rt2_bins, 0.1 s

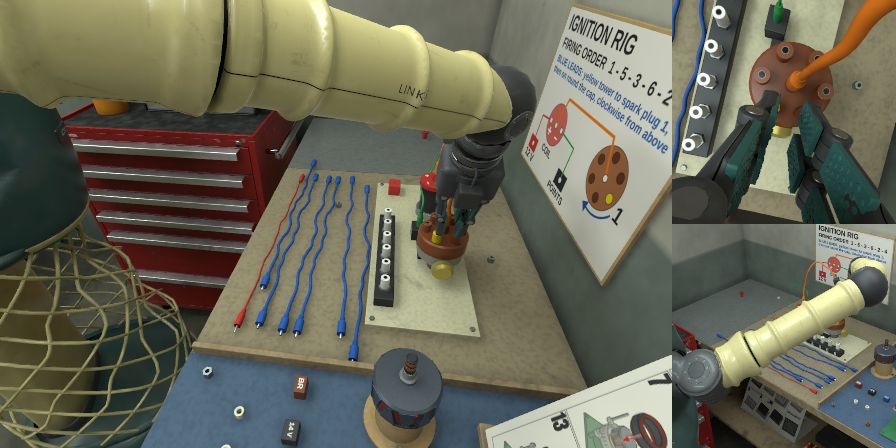R 851 -490 163, 16 28 -95, 86 -51 0, 19. Base. Camera 507 -868 520, 27 75 -61, 94 -35 -1

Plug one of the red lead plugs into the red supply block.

0 122 131 132 123 131 115 211 128 128 128
